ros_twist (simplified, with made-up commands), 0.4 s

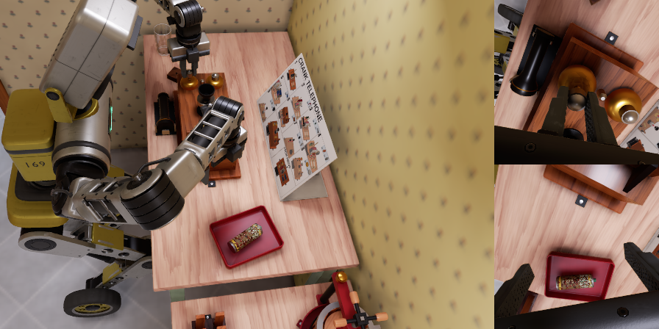R 379 -121 921, 0 0 -100, 79 61 0, 110. L 321 232 909, 0 0 -100, 97 25 0, 21. Base. Camera 260 -723 1844, 17 54 -83, 98 -15 10

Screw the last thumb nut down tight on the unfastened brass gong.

right_twist: {linear: {x: 0.000, y: 0.000, z: 0.000}, angular: {x: 0.00, y: 0.00, z: 0.00}}
right_gripper: {position: 0.110}
left_twist: {linear: {x: 0.001, y: 0.001, z: -0.038}, angular: {x: 0.00, y: 0.00, z: 0.00}}
left_gripper: {position: 0.000}
cmd_vel: {linear: {x: 0.000, y: 0.000}, angular: {z: 0.000}}
